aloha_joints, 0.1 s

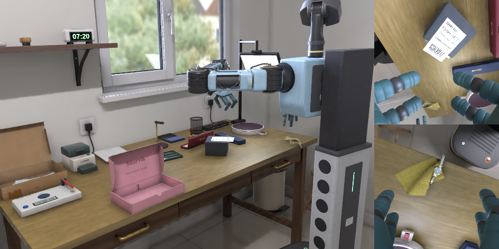R joints 54 64 -67 127 -108 91 120, 373 -221 128, 0 0 -100, -50 87 0, 112, tips 18 -66 131, 19 66 131, -19 66 131, -19 -66 131. L joints 89 63 -83 120 -84 83 53, 424 180 241, 6 -22 -97, 99 -7 8, 36, tips 19 26 111, 19 -26 111, -19 -26 111, -19 26 111. Torso joints 686. Base. Camera -903 1175 584, 84 -48 -25, -51 -86 -3
[1.560, 1.099, -1.453, 2.096, -1.458, 1.445, 0.918, 0.33, 0.019, 0.026, 0.111, 0.019, -0.026, 0.111, -0.019, -0.026, 0.111, -0.019, 0.026, 0.111, 0.951, 1.115, -1.168, 2.219, -1.881, 1.595, 2.092, 1.00, 0.018, -0.066, 0.131, 0.019, 0.066, 0.131, -0.019, 0.066, 0.131, -0.019, -0.066, 0.131, 0.686, 0.000, 0.000, 0.000]

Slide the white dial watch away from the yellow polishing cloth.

[1.560, 1.100, -1.453, 2.097, -1.458, 1.445, 0.919, 0.33, 0.019, 0.026, 0.111, 0.019, -0.026, 0.111, -0.019, -0.027, 0.111, -0.019, 0.027, 0.111, 0.960, 1.038, -1.180, 2.209, -1.901, 1.624, 2.148, 1.00, 0.019, -0.066, 0.131, 0.019, 0.066, 0.131, -0.019, 0.066, 0.131, -0.019, -0.066, 0.131, 0.686, -0.001, -0.015, 0.000]
